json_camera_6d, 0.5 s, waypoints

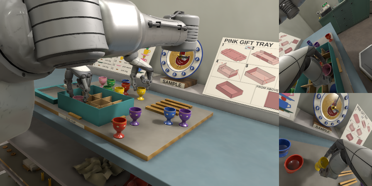R 8 -25 1028, -7 95 29, 93 -5 36, 24, tips 14 23 134, 16 78 135, 7 47 80, -11 43 72. L -226 15 831, -7 95 29, -92 -18 36, 27, tips 14 -21 134, 17 -80 135, 7 -48 68, -11 -46 60. Camera 349, 7 -95 -29
{"right": {"position": [0.008, -0.025, 1.028], "rotation": [-0.361, -0.298, 0.884, 0.930, -0.045, 0.365], "gripper": 0.024, "thumb": [0.014, 0.023, 0.134], "index": [0.016, 0.078, 0.135], "middle": [0.007, 0.047, 0.080], "ring": [-0.011, 0.043, 0.072]}, "left": {"position": [-0.226, 0.015, 0.831], "rotation": [-0.394, 0.242, -0.886, -0.916, -0.176, 0.360], "gripper": 0.027, "thumb": [0.014, -0.021, 0.134], "index": [0.017, -0.080, 0.135], "middle": [0.007, -0.048, 0.068], "ring": [-0.011, -0.046, 0.060]}}

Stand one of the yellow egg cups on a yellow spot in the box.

{"right": {"position": [0.008, -0.027, 1.028], "rotation": [-0.361, -0.298, 0.884, 0.930, -0.045, 0.365], "gripper": 0.007, "thumb": [0.015, 0.035, 0.131], "index": [0.018, 0.066, 0.133], "middle": [0.007, 0.047, 0.076], "ring": [-0.011, 0.043, 0.069]}, "left": {"position": [-0.226, 0.013, 0.831], "rotation": [-0.394, 0.242, -0.886, -0.916, -0.176, 0.360], "gripper": 0.028, "thumb": [0.014, -0.020, 0.134], "index": [0.016, -0.081, 0.135], "middle": [0.007, -0.047, 0.080], "ring": [-0.011, -0.043, 0.070]}}
